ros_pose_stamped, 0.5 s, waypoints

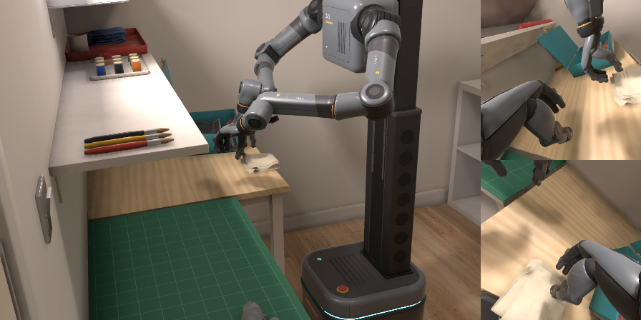R 466 -49 858, -37 1 -93, 92 -8 -37, 31, tips 16 23 123, 26 71 124, 6 71 124, -15 71 121. L 566 121 919, 12 -23 -97, -48 84 -26, 40, tips 17 -18 123, 26 -75 125, 6 -75 125, -15 -76 121. Base. Camera 957 1779 1581, -23 -90 -38, -96 27 -6
right_pose: {position: {x: 0.4665, y: -0.0488, z: 0.8579}, orientation: {x: -0.722, y: -0.665, z: 0.137, w: 0.133}}
right_gripper: {position: 0.0315}
right_thumb: {thumb_x: 0.0164, thumb_y: 0.0229, thumb_z: 0.1232}
right_index: {index_x: 0.0257, index_y: 0.0708, index_z: 0.1242}
right_middle: {middle_x: 0.0056, middle_y: 0.0709, middle_z: 0.1245}
right_ring: {ring_x: -0.0147, ring_y: 0.0711, ring_z: 0.1209}
left_pose: {position: {x: 0.5660, y: 0.1207, z: 0.9187}, orientation: {x: -0.255, y: 0.958, z: -0.128, w: 0.030}}
left_gripper: {position: 0.0404}
left_thumb: {thumb_x: 0.0169, thumb_y: -0.0182, thumb_z: 0.1233}
left_index: {index_x: 0.0261, index_y: -0.0752, index_z: 0.1247}
left_middle: {middle_x: 0.0056, middle_y: -0.0751, middle_z: 0.1248}
left_ring: {ring_x: -0.0151, ring_y: -0.0756, ring_z: 0.1213}
base: {forward: 0.0000, left: 0.0000, turn_left: 0.000}

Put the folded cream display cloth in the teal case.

right_pose: {position: {x: 0.4560, y: -0.0494, z: 0.8625}, orientation: {x: -0.719, y: -0.688, z: 0.070, w: 0.065}}
right_gripper: {position: 0.0380}
right_thumb: {thumb_x: 0.0164, thumb_y: 0.0199, thumb_z: 0.1232}
right_index: {index_x: 0.0257, index_y: 0.0738, index_z: 0.1242}
right_middle: {middle_x: 0.0056, middle_y: 0.0739, middle_z: 0.1245}
right_ring: {ring_x: -0.0149, ring_y: 0.0749, ring_z: 0.1209}
left_pose: {position: {x: 0.5659, y: 0.1206, z: 0.9188}, orientation: {x: -0.255, y: 0.958, z: -0.128, w: 0.030}}
left_thumb: {thumb_x: 0.0171, thumb_y: -0.0182, thumb_z: 0.1233}
left_index: {index_x: 0.0260, index_y: -0.0754, index_z: 0.1247}
left_middle: {middle_x: 0.0056, middle_y: -0.0754, middle_z: 0.1248}
left_ring: {ring_x: -0.0152, ring_y: -0.0754, ring_z: 0.1213}
